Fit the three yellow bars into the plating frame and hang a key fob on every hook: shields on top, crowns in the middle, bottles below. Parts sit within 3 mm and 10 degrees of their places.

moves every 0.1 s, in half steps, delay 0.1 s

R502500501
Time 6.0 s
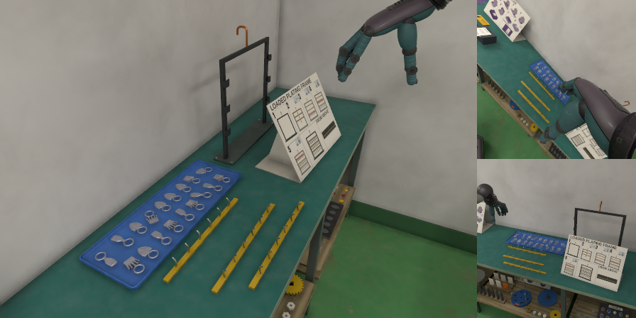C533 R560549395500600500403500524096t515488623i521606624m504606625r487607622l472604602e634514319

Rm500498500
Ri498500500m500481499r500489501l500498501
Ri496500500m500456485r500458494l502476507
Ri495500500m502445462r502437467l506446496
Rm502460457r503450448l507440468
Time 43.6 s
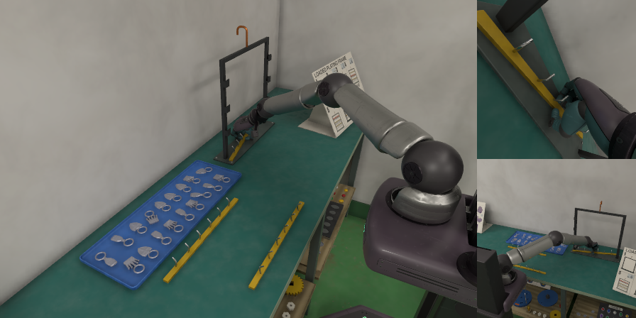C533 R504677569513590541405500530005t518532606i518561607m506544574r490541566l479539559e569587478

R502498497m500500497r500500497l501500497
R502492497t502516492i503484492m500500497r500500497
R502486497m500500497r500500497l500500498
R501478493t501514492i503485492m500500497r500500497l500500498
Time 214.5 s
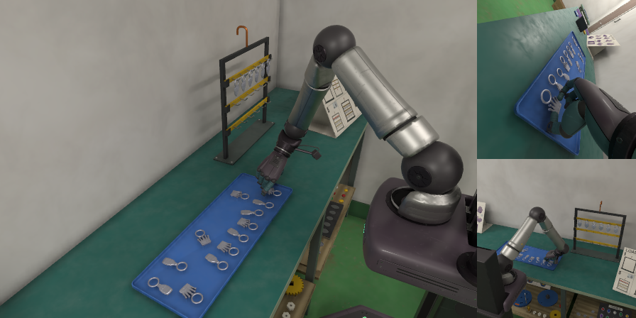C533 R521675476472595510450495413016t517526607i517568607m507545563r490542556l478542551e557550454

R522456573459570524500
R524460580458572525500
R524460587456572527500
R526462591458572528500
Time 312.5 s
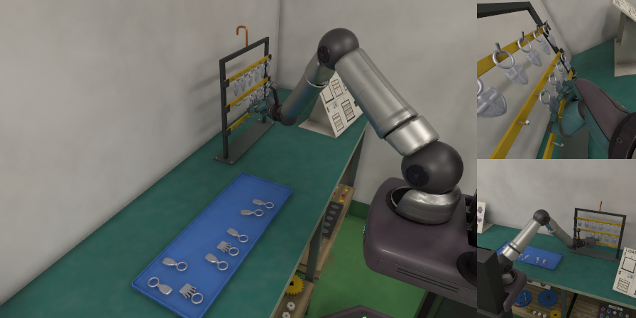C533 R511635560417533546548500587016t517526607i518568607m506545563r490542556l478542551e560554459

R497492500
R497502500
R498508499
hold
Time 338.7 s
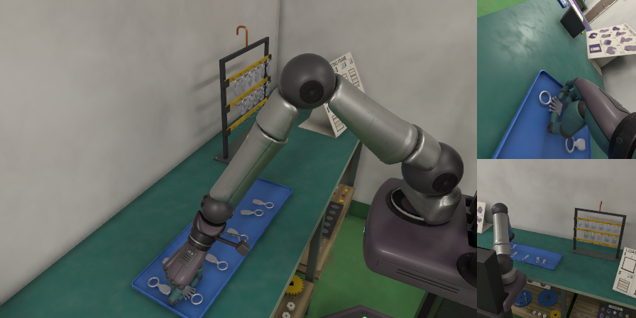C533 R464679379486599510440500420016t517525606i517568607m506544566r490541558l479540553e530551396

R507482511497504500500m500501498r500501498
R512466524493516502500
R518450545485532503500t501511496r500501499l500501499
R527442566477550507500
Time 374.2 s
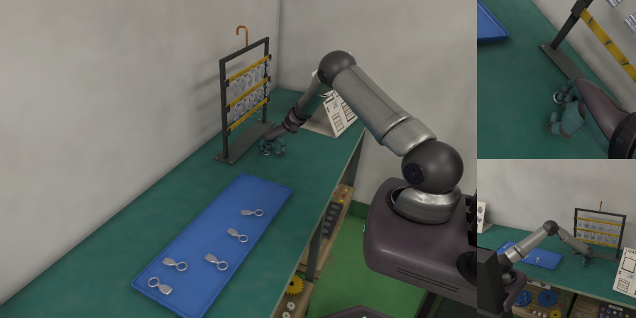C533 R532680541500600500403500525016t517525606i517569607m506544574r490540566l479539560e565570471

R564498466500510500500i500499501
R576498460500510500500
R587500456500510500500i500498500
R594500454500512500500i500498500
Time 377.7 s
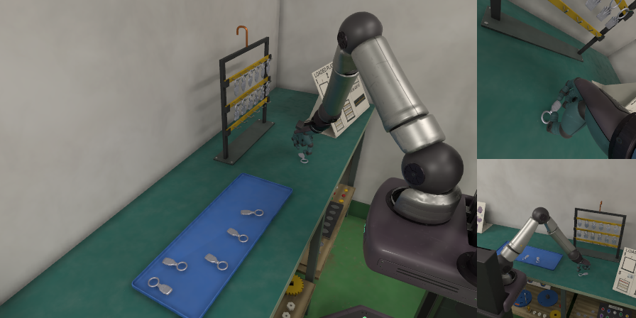C533 R559670529503600496459504591015t517525606i517568608m506543574r490540566l479539560e571544457

R461500495495588491500
R467500497493588489500
R474502498494588488500
R482502501493588487500
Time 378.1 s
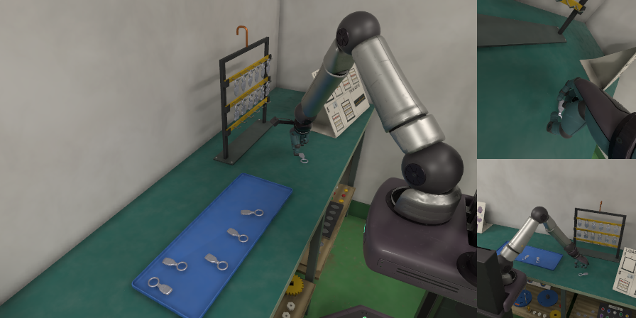C533 R552670528504600492509508599015t518525606i517568608m506543574r490540566l479539560e570544456

R492502504493588487500
R501502508491588485500
R513502513491588485500e477566536
R525502517491586485500
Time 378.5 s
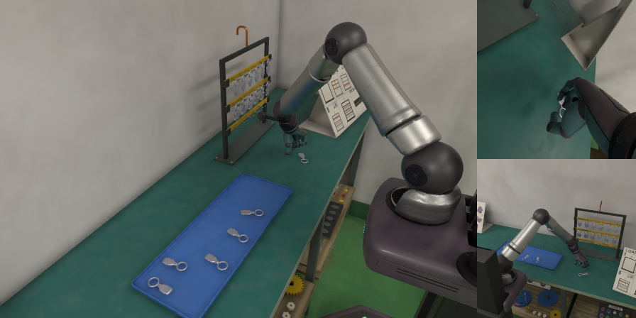C533 R550670529505599485556509582015t518525606i517568608m506543574r490540566l479539560e564551459

R538502522489586484500
R547504524488582483500
R548506522489576484500
R547510518491566485500
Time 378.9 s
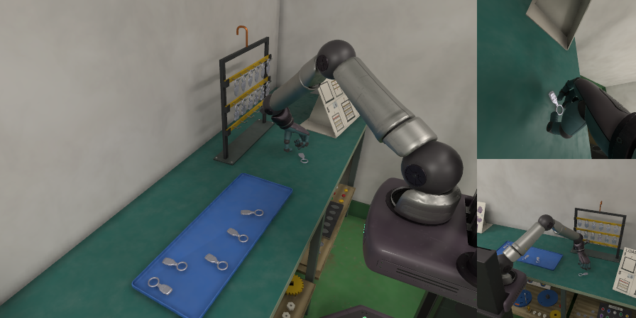C533 R555671532505597478589506546015t518525606i517568608m506543574r490540566l479539560e562564466

R536512513491550488500
R522512507495536491500
R513508503496522495500
hold
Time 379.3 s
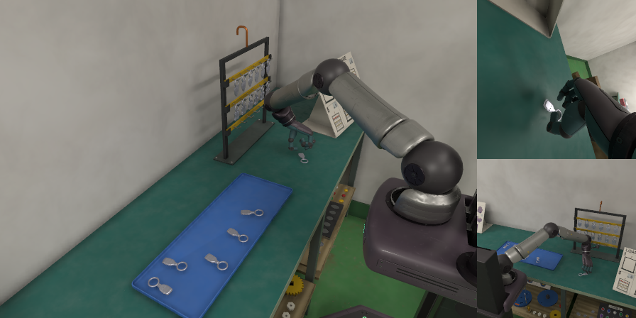C533 R561673534503596471599501515015t518525606i517568608m506543574r490540566l479539560e563577472

hold
hold
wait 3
R513490503
R525480507500494500500
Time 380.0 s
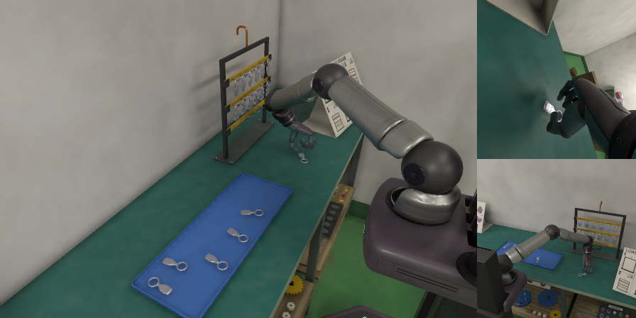C533 R562673535503596471600500510015t518525606i517568608m506543574r490540566l479539560e563579473

R531476509503474502500
R529480508507450508500e516422479
R524484506509430512500e519404469
R519486502510420513500e520402465
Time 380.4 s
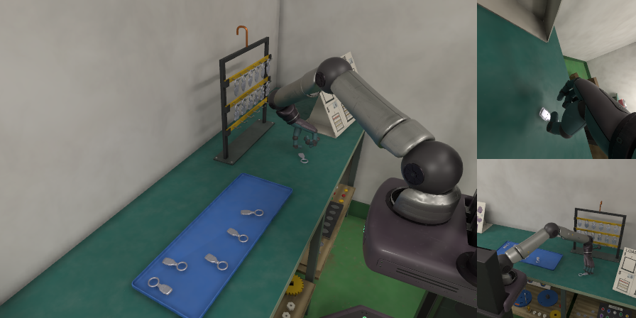C533 R566671536505596472598501521015t518525606i517568608m506543574r490540566l479539560e565573472

R516488499510416513500e522408462
R513490500510414513500e524418463
R512492501509414512500e529428466
R510494500509414512500e530438470
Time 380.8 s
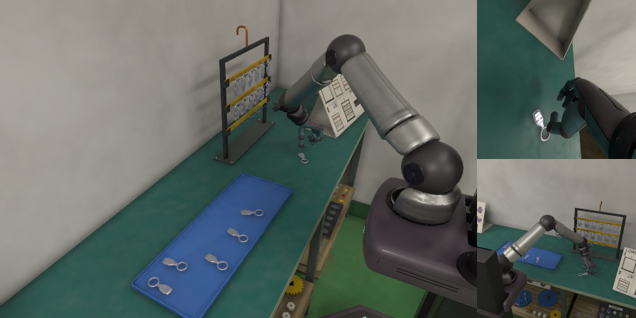C533 R569669537509598481578506563015t518525606i517568608m506543574r490540566l479539560e569557466

R507494501509416512500e532448475
R506496499509416512500
R503496500509416512500
R501496498507414511500
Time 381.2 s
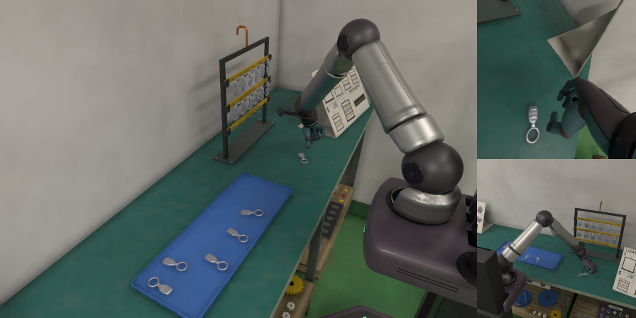C533 R570668539510599490539506592015t518525606i517568608m506543574r490540566l479539560e574548462

R500496497507414511500
R500498497505414509500
R495500496505414509500e524500508
R495500496504414508500
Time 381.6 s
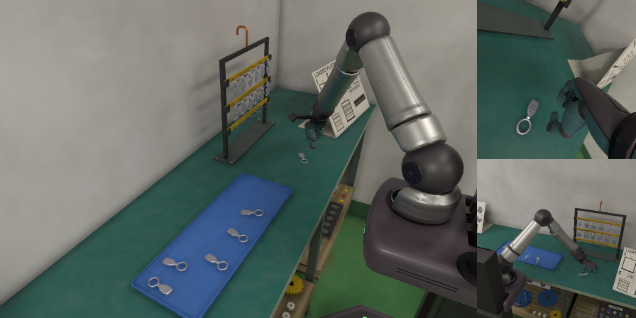C533 R570668539508600497497503600015t518525606i517568608m506543574r490540566l479539560e578545461

R491502495504414508500
R491502495504416505500
R488504496504416505500
R486506495502414504500
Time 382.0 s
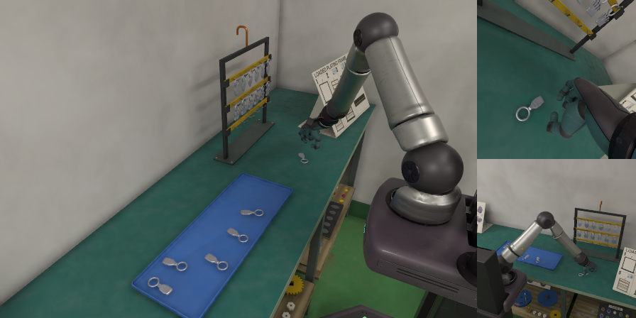C533 R569669539505600502450500587015t518525606i517568608m506543574r490540566l479539560e584546464

R484508495502414501500
R482506494502414501500
R482506491503416500500
R483508492501418498500
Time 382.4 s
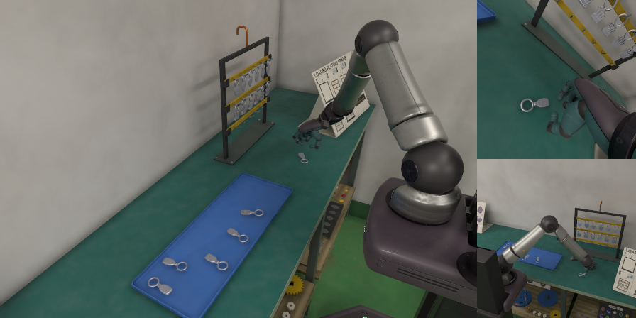C533 R565670538501600506412498548015t518525606i517568608m506543574r490540566l479539560e587552468

R485508491501426498500
R485508493501434498500
R489506494501450498500
R494506495501464498500
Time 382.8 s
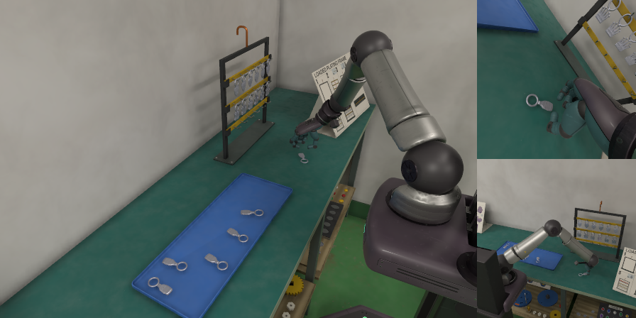C533 R563671537500600507401499511015t518525606i517568608m506543574r490540566l479539560e586559473

hold
R498502496
R500498497500498500500
R500498497
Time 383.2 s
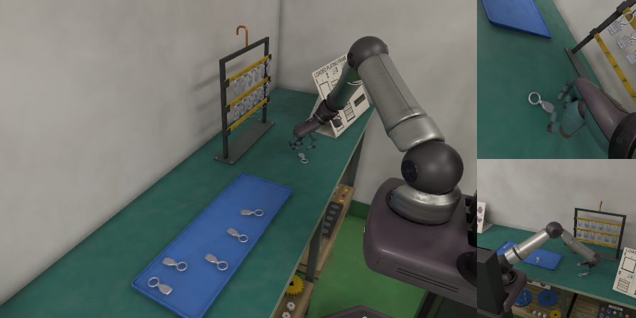C533 R562672537499600507400500490015t518525606i517568608m506543574r490540566l479539560e585562474

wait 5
R500498497
hold
hold
R498510496500498500500
R498524496500496500500
R498534496
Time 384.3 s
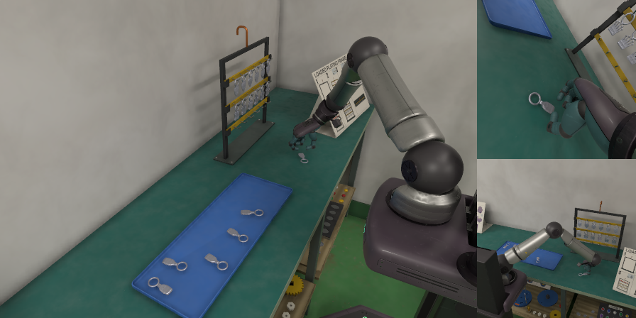C533 R561673537499600507401500490015t518525606i517568608m506543574r490540566l479539560e585562474

R500534497
R501526498
R501520498e508514509
R501512498
